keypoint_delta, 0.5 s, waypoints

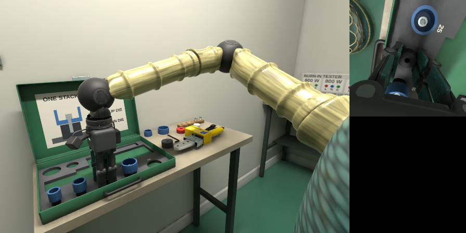R -207 302 449, -4 100 -3, -61 0 79, 29. Base. Camera 1142, -1 28 96, 100 2 0

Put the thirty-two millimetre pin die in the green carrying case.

R496505497487499528522499483 B500500500
